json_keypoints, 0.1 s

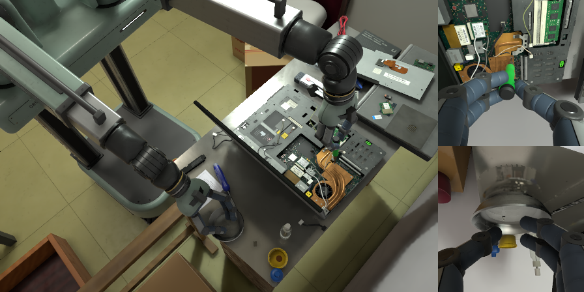R 681 -124 37, 70 10 -71, -15 99 -1, 20, tips 0 -19 146, 12 18 147, -12 18 147. L 795 176 139, 21 0 -98, 29 95 7, 6, tips 0 11 145, 12 -11 146, -12 -14 146. Camera 864 -259 828, -36 32 -87, 78 62 -10
{"right": {"points": [596.7, -135.9, 121.2, 683.9, -143.8, 36.7, 678.0, -104.1, 36.4], "thumb": [0.0, -19.1, 145.6], "index": [11.5, 18.3, 147.1], "middle": [-11.5, 18.1, 147.1]}, "left": {"points": [769.4, 175.8, 256.0, 799.0, 188.5, 139.6, 791.3, 163.6, 137.9], "thumb": [0.0, 11.0, 145.5], "index": [11.5, -10.9, 145.8], "middle": [-11.5, -13.6, 146.2]}}

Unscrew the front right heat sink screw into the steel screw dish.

{"right": {"points": [597.2, -135.8, 120.9, 684.4, -143.9, 36.3, 678.4, -104.0, 36.0], "thumb": [0.0, -19.5, 145.6], "index": [11.5, 18.7, 147.1], "middle": [-11.5, 18.2, 147.1]}, "left": {"points": [769.8, 180.2, 253.2, 792.1, 189.7, 135.2, 799.6, 171.2, 136.9], "thumb": [0.0, -4.8, 138.5], "index": [11.5, 0.6, 141.3], "middle": [-11.5, 0.4, 140.4]}}
